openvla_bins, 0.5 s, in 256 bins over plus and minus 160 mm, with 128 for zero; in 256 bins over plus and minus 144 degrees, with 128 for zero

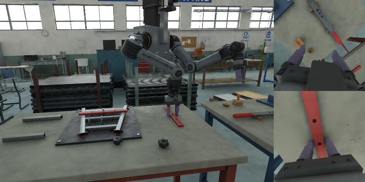R 228 149 1018, 2 97 25, -99 5 -10, 43. L 681 -81 1045, 15 99 4, -68 13 -72, 94. Base. Camera 409, -2 -97 -25

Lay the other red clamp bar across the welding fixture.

128 120 126 128 128 128 0 128 128 128 128 128 128 255 128 128 128
